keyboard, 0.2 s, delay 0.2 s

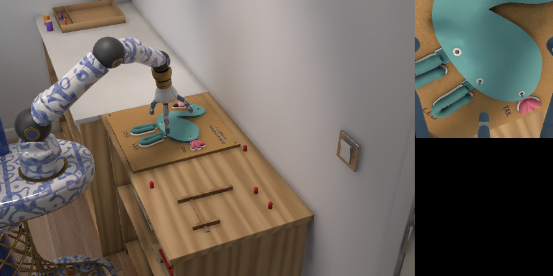R -162 1086 1742, 9 100 4, 84 -5 -54, 142, tips 0 -90 142, 77 44 142, -77 45 143. Base. Camera 1151, -1 56 83, 100 2 0

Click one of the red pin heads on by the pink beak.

> a5 r6 s19 i3 e2 l3 x10 thumb 0 3 -1 index -6 -4 0 middle 6 -4 0
